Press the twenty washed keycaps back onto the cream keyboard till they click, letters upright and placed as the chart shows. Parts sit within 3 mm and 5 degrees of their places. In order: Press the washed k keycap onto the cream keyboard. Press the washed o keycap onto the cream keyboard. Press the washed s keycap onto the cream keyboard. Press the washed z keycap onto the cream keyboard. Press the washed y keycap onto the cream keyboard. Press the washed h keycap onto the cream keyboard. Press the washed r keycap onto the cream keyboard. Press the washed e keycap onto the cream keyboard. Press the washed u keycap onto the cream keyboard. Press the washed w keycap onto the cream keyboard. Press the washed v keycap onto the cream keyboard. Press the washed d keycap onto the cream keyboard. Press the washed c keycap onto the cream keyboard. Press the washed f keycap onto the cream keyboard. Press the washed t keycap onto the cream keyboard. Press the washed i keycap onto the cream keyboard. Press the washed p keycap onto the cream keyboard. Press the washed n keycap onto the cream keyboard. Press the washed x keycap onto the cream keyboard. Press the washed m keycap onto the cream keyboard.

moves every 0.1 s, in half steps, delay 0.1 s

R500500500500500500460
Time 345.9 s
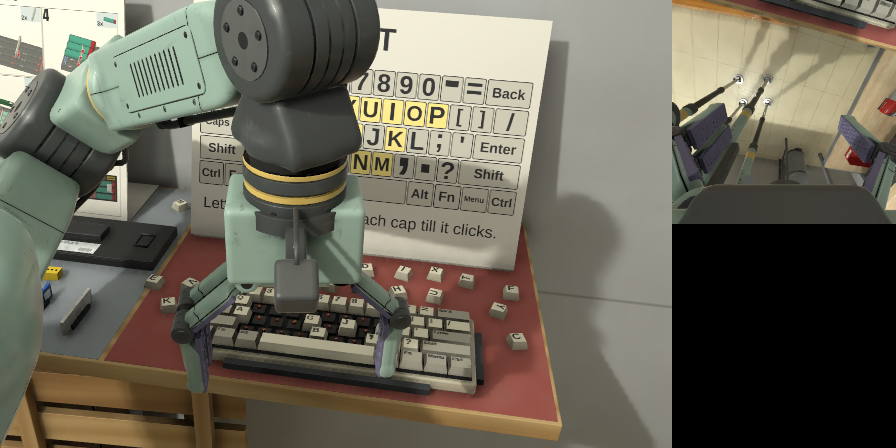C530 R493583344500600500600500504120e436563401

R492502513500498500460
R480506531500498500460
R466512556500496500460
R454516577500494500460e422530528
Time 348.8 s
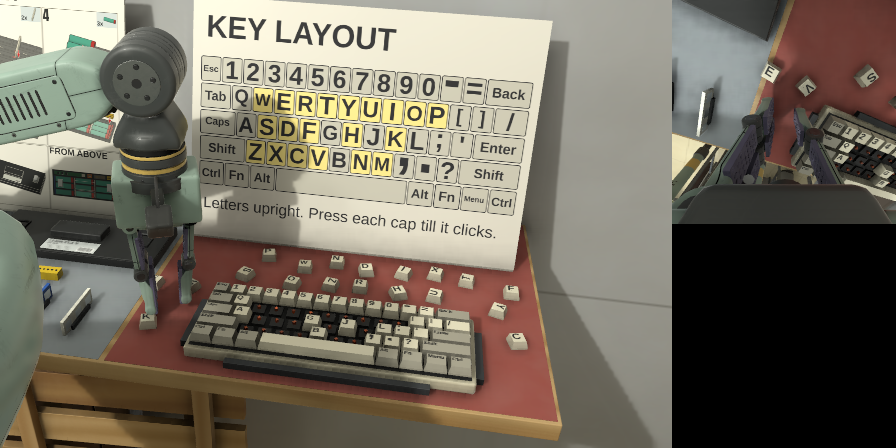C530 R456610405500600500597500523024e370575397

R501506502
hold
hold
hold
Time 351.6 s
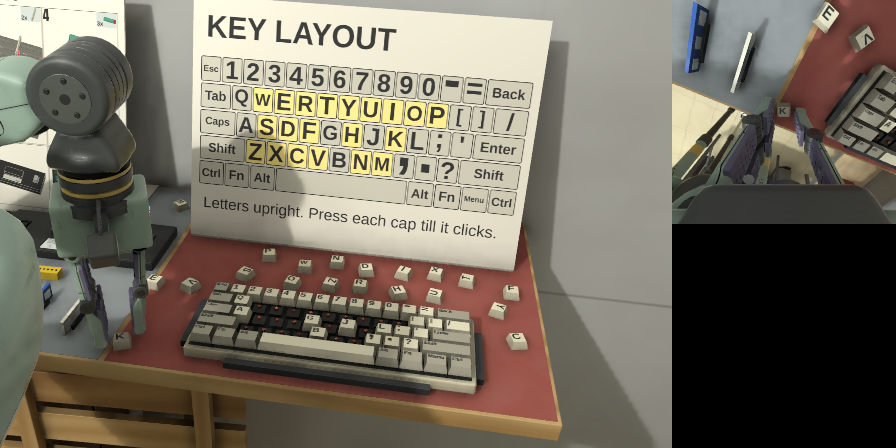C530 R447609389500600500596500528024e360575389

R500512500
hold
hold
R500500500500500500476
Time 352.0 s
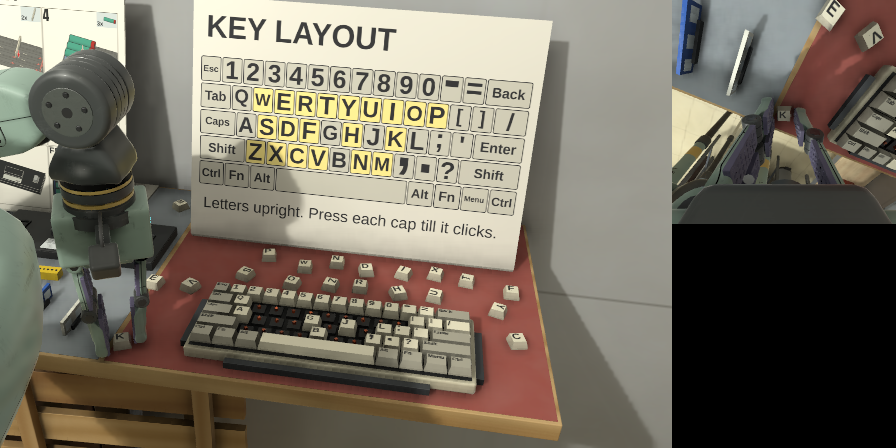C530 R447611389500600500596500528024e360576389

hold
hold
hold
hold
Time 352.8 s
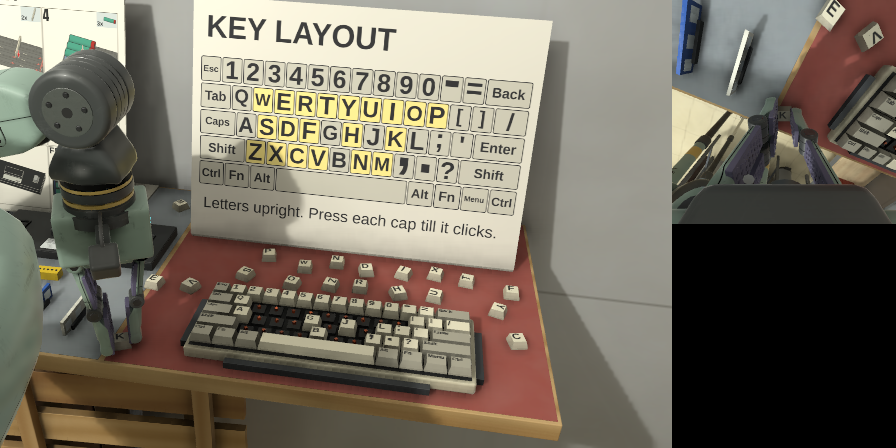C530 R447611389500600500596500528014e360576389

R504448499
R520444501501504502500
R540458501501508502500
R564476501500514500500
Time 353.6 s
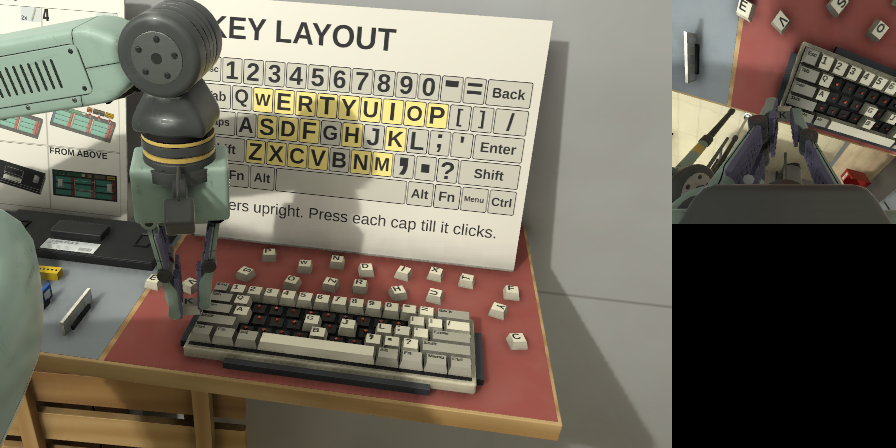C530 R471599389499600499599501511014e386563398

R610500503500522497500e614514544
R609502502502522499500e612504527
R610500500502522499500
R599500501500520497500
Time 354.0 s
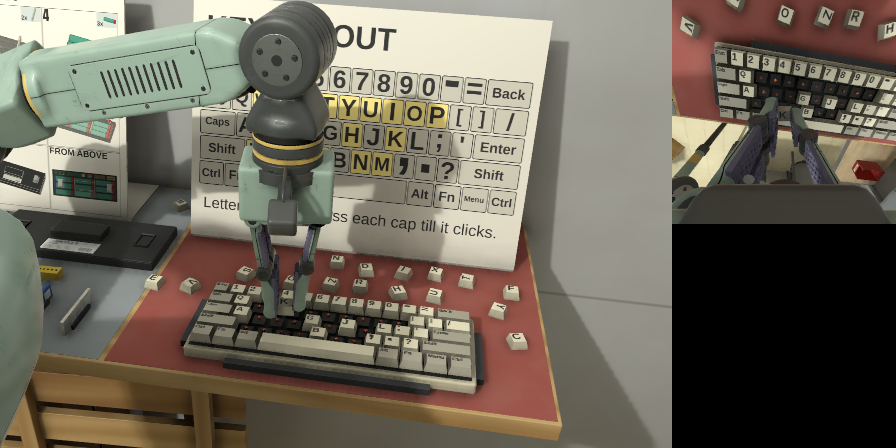C530 R495599390498600500600501495014e411564405

R584502502500516497500
R563510502502512496500
R543516502502510496500
R523520501
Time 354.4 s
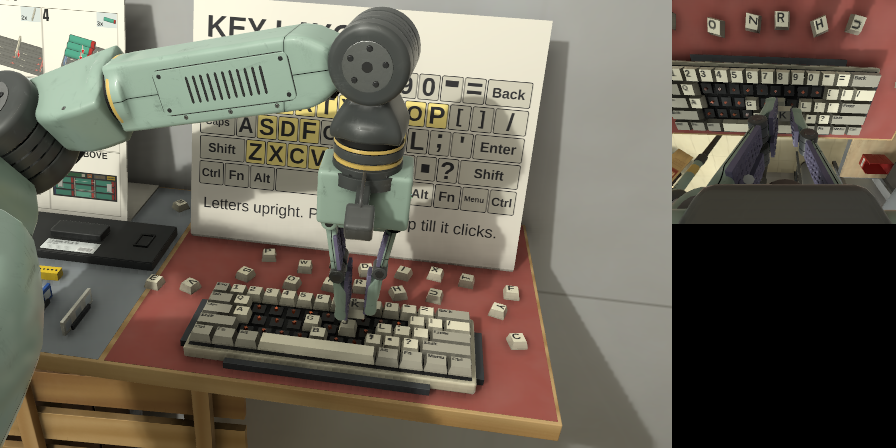C530 R509601390500600500599500484014e424566405

R507520503
R500512500
hold
R500500500
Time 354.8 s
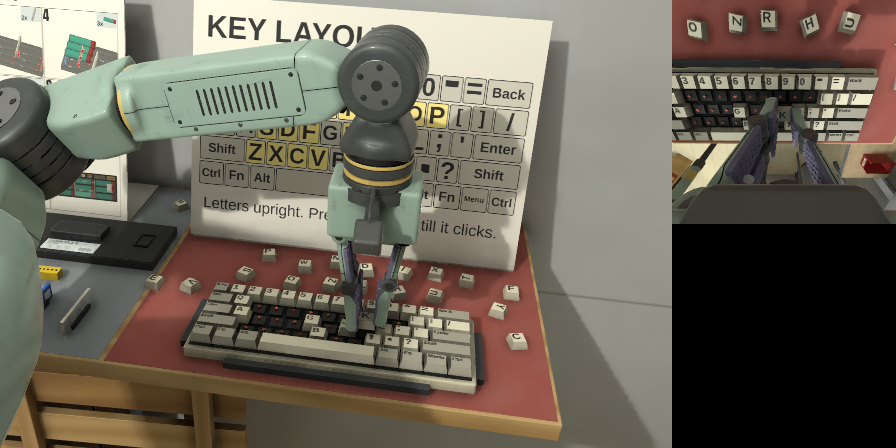C530 R510603390500600500599500484014e424567406

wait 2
R499504498
R499506498
R499508498
R500506500
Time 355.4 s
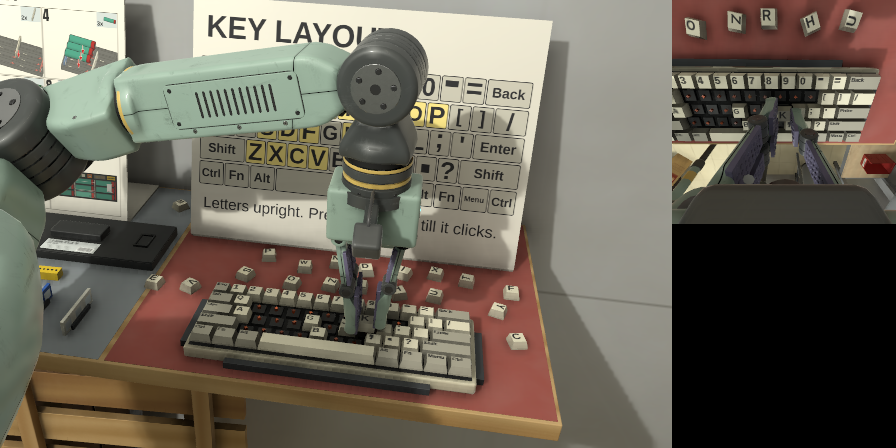C530 R510604390500600500599500484014e424567406

R500504500
R500502500500500500510
R500502500500502500506
hold
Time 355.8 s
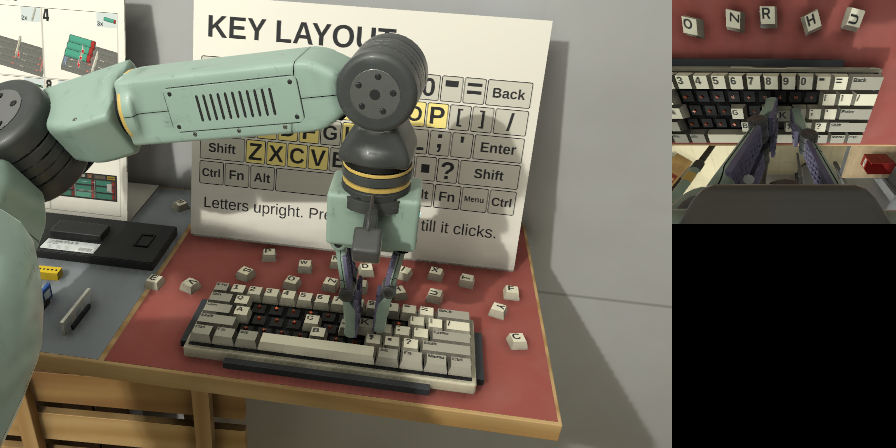C530 R510605390501600500599500483017e424568406

hold
hold
R498498501
R498494501
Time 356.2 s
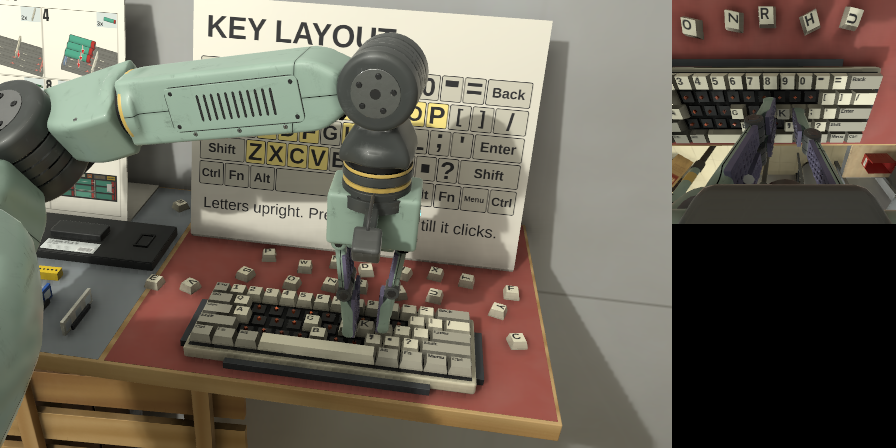C530 R510605390500600500599500483021e424568406

hold
hold
hold
R500500500500500500480
hold
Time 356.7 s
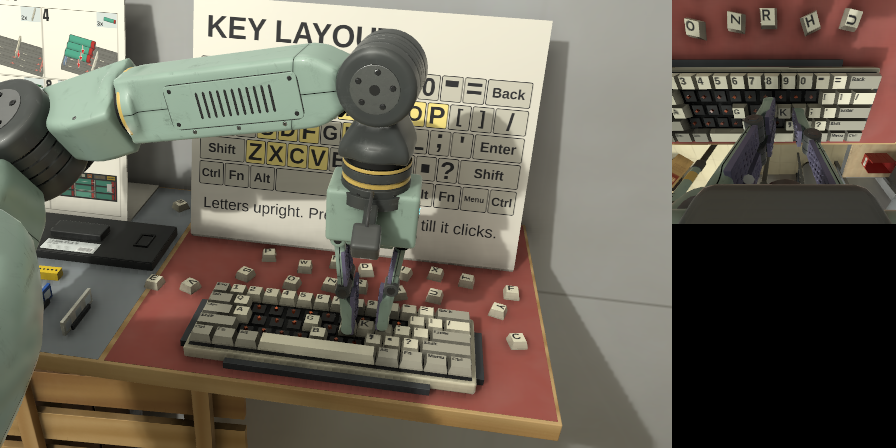C530 R510604390500600500599500483021e424567406

hold
hold
hold
hold
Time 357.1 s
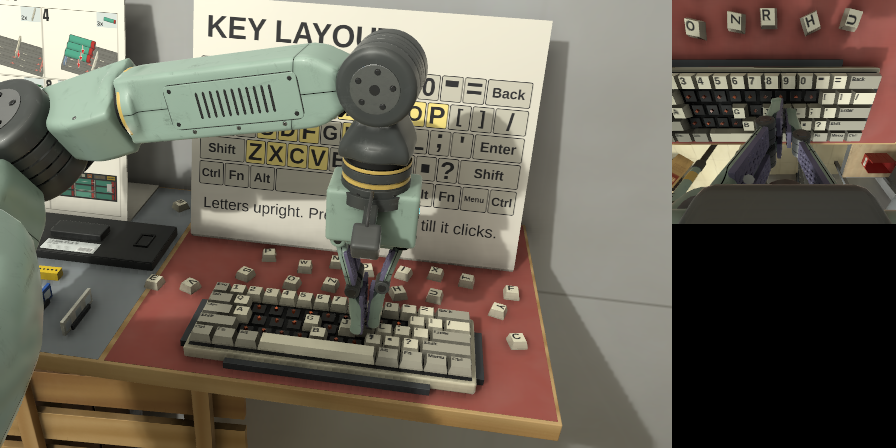C530 R510604390500600500599500483000e424567406

R500504500
R500510500
R500514500
R500514500
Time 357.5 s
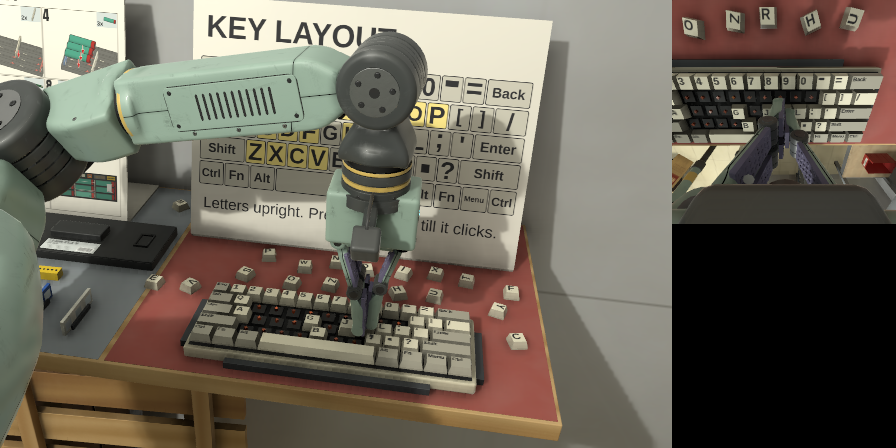C530 R510605390500600500599500483000e424568406

R500516500
hold
hold
R501494502500500503518
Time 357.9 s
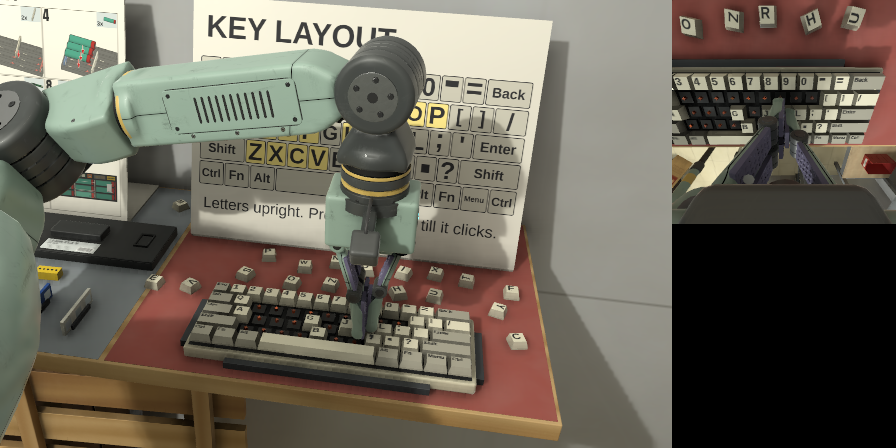C530 R510606390501600501599499483000e424568407

R500474503
R492464516500502500500
R480466531499506498500
R471484552500510500500
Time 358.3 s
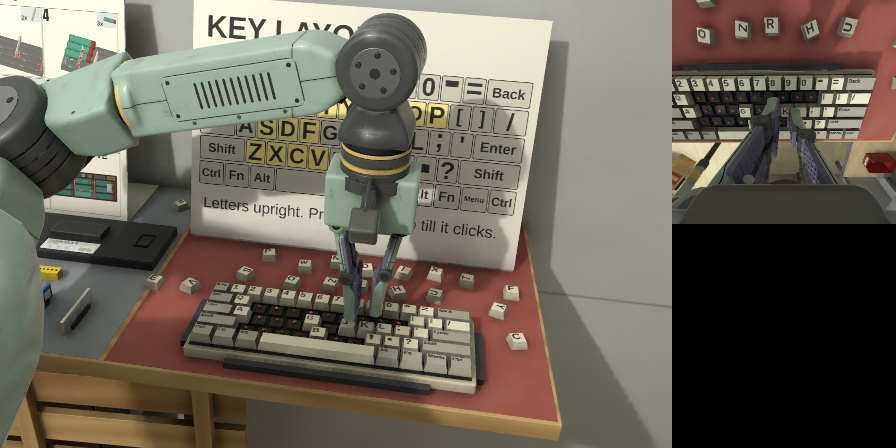C530 R509600392500600500598500482015e424566406

R464496567500512500500
R456500580500514500500
R451500583500516500500
R455500578501514502500
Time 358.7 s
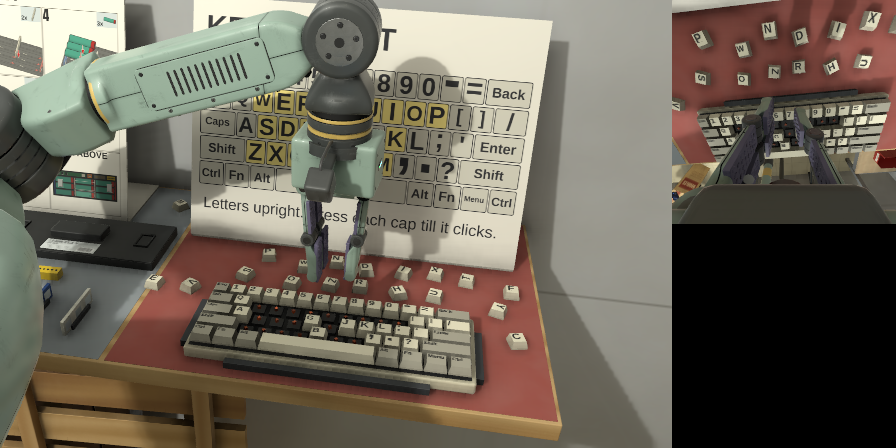C530 R499599410500600500596499471024e414571408

R463502565501512502500
R471508552501510502500
R480512534500506500500
R490510517
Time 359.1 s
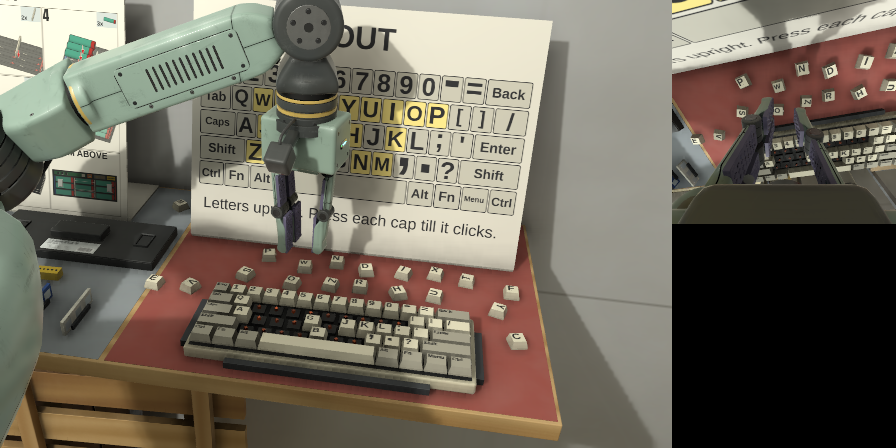C530 R492600421500600499593500464024e410574409

hold
hold
hold
R495506489
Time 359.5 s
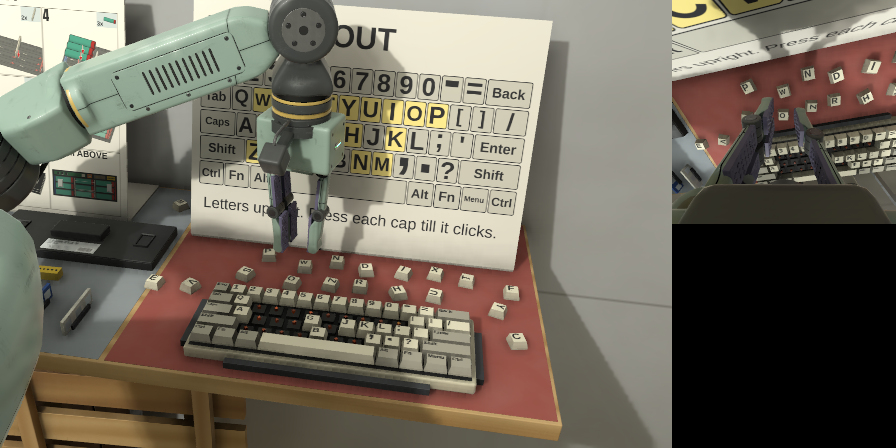C530 R492601422500600500593500464024e409574410

R491514477
R490524475
R492528481500498500500
R496530491
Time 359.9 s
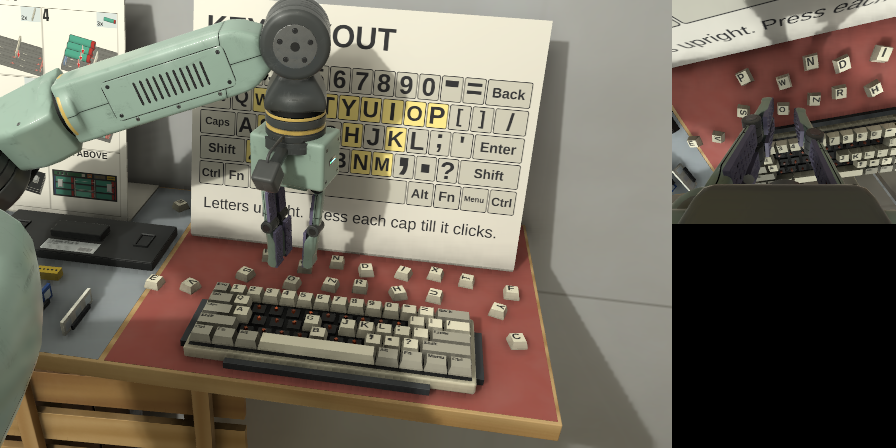C530 R490604417500600500593500464024e407575410

R499528496
R500522500
R500514500
hold
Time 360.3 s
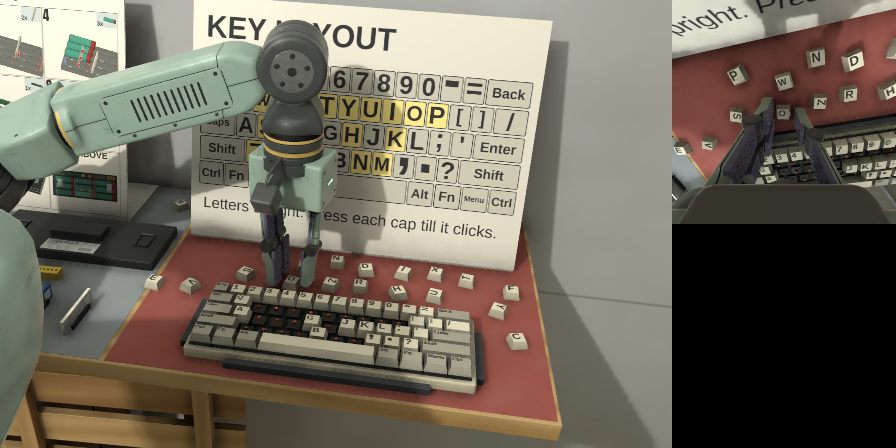C530 R490610417500600500594500465024e405578411

hold
R498500501500500500476
hold
R500500500
hold
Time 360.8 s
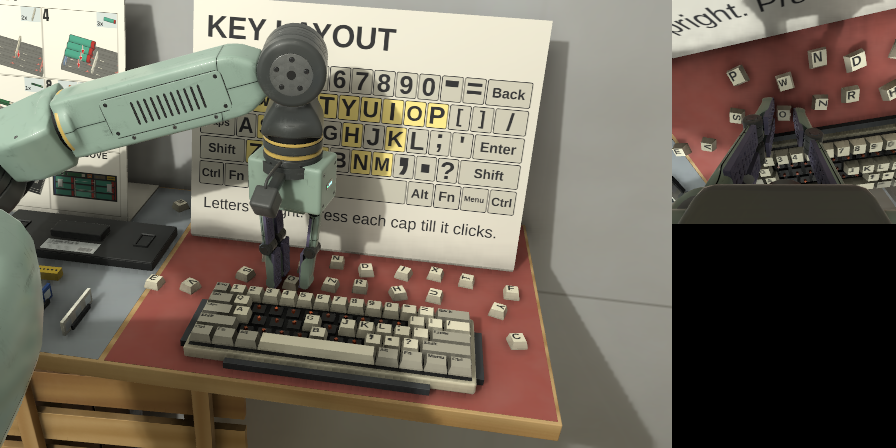C530 R490610417500600500594500465017e405579411

hold
hold
hold
hold
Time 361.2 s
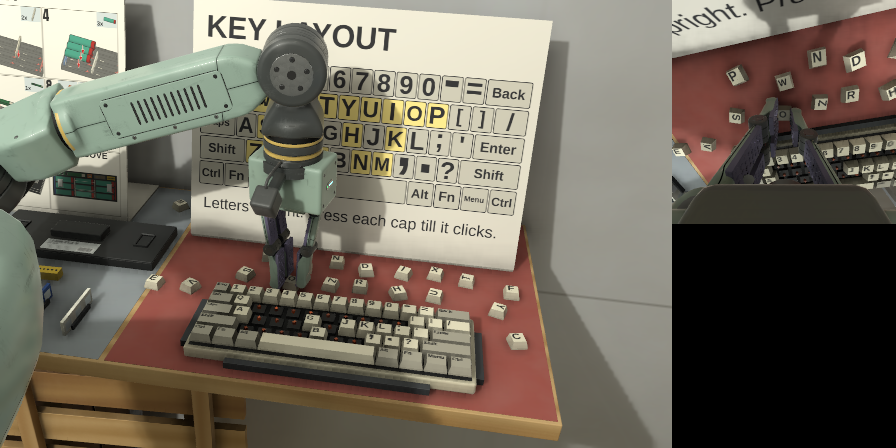C530 R490610417500600500594500465014e405579411

R500474500
R503448498
R517444483500496500500
R536458467500492500500
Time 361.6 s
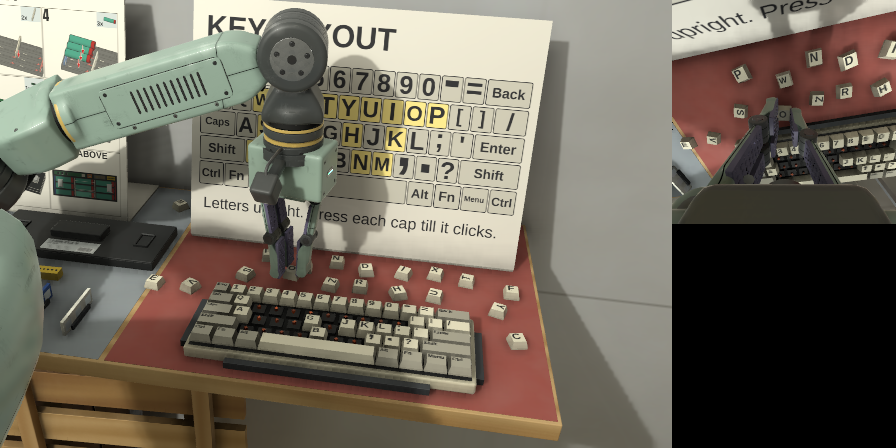C530 R490603416500600500594500465014e407574409

R558478447501486502500e552464488
R572494432500484500500
R577498429500482500500
R570502436499484498500
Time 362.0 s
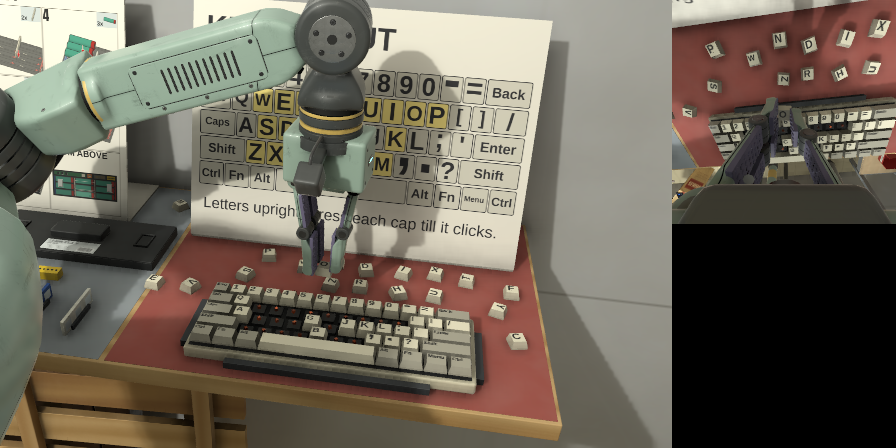C530 R503599404499600500597501475014e421568407

R556508448499488498500
R541514464500490497500
R520518483
R505518494
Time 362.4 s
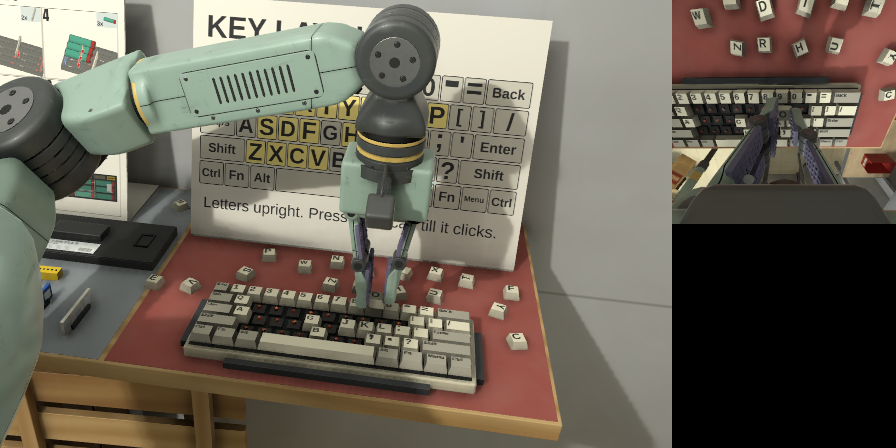C530 R514600395500600500599500483014e428566405

R498512501
R498504501
hold
hold
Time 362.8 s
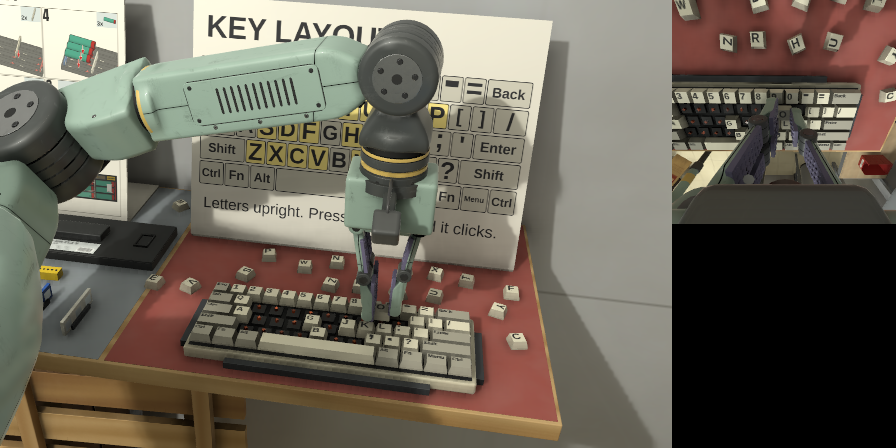C530 R514603394500600500599500484014e428567406

R500502500
R500506500
R500508500
R500506500
R500504500
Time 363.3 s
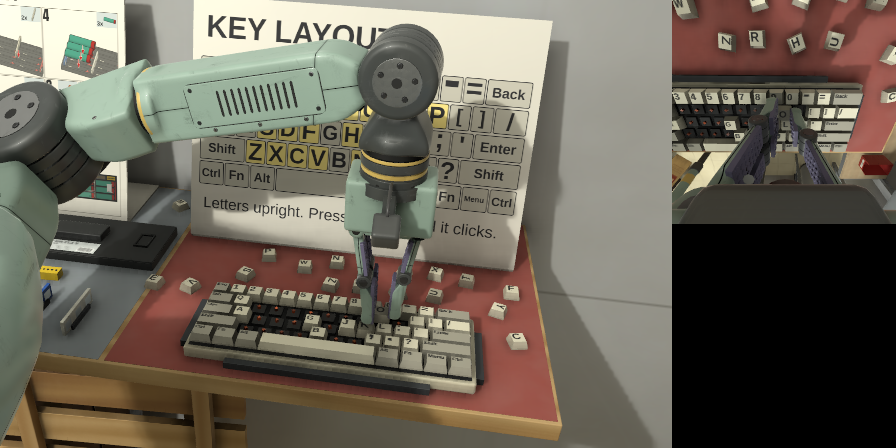C530 R514604394500600500599500484014e428568406

R500504500500500500510
R500502500500500500506
hold
hold
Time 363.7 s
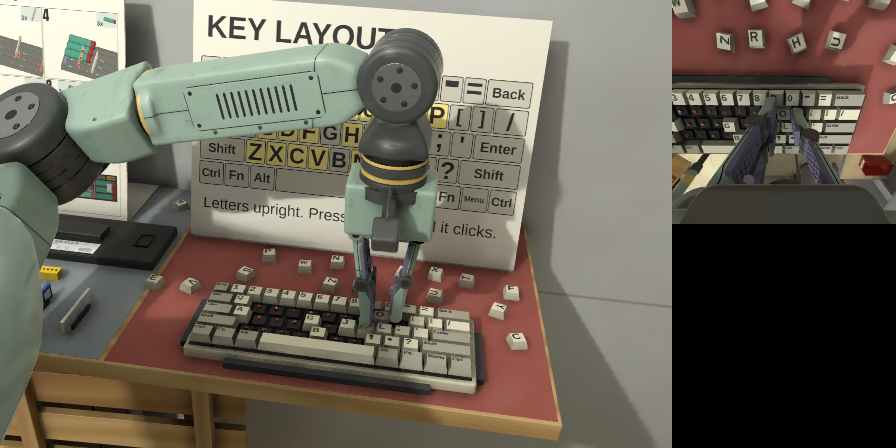C530 R514605394500600500599500484020e428568406

hold
R500496500
R500492500
hold
hold
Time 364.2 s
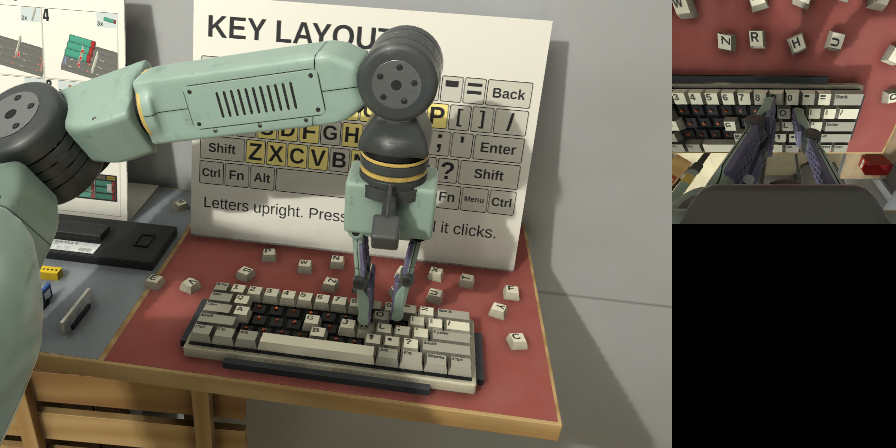C530 R514604394500600500599500484020e428568406

hold
R500500500500500500480
hold
hold
hold
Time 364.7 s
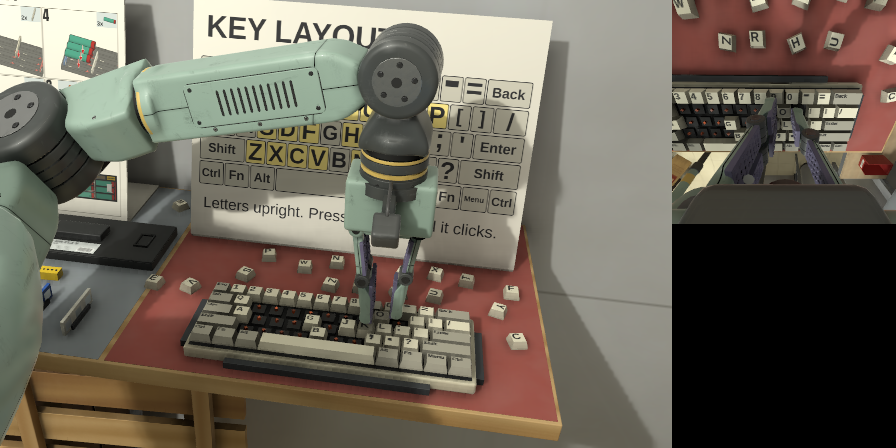C530 R514604394500600500599500484010e428568406

hold
hold
R500504500
R500512500
